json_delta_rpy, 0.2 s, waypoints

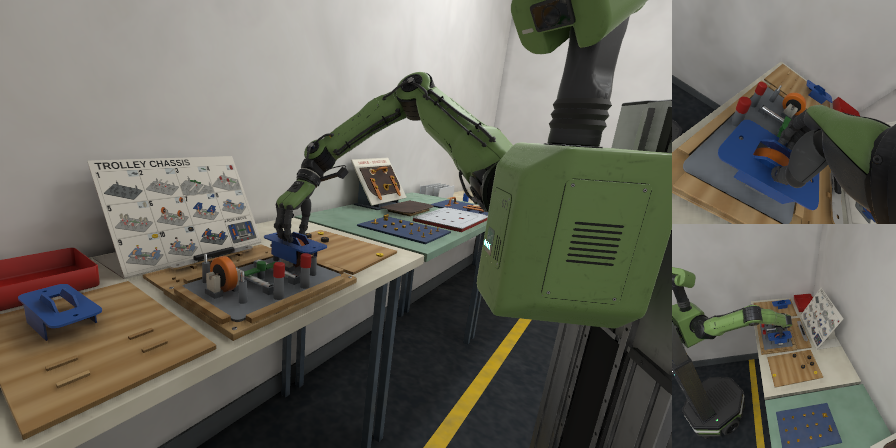R 504 -334 108, -2 1 -100, 54 84 0, 30, tips 15 25 124, 24 70 125, 6 70 125, -10 43 56. Base. Camera 313 544 383, 10 -96 -26, -99 -11 6

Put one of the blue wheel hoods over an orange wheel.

{"arm": {"position": {"x": 0.5, "y": 1.1, "z": -3.6}, "rotation": {"roll": -0.4, "pitch": -0.1, "yaw": 0.1}, "grip": 0.16, "thumb": {"thumb_x": 3.2, "thumb_y": 26.5, "thumb_z": -8.7}, "index": {"index_x": -1.0, "index_y": -13.2, "index_z": -3.9}, "middle": {"middle_x": -0.4, "middle_y": -13.3, "middle_z": -5.1}, "ring": {"ring_x": 0.0, "ring_y": 0.0, "ring_z": -0.1}}}
